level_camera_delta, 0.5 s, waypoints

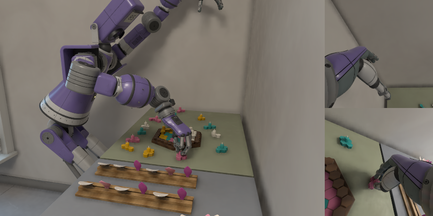R 75 416 879, 0 100 0, 75 0 -66, 10, tips 15 34 124, 24 59 126, 6 59 125, -10 40 66. L 248 -149 1391, 20 95 -23, -97 18 -14, 96, tips 15 12 123, 21 -106 124, 4 -106 125, -13 -107 122. Base. Camera 1251, 0 27 96, 100 -1 0

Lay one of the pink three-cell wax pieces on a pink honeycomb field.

R500504500500500500490t501508498i499497499m500496500r500500497 L500500500
